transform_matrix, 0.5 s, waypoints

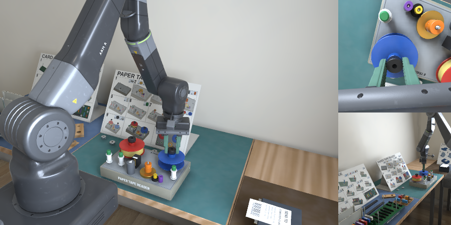R 452 -155 854, 0 0 -100, -40 92 0, 28. Base. Camera -298 -470 1389, 82 36 -43, 42 -91 4
matrix: -0.916 -0.400 0.002 0.452 -0.400 0.916 -0.004 -0.155 0.000 -0.004 -1.000 0.854; gripper: 0.028
base: 0.000 0.000 0.000

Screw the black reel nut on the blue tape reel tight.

matrix: -1.000 -0.019 -0.007 0.452 -0.019 1.000 0.001 -0.155 0.007 0.001 -1.000 0.854; gripper: 0.039
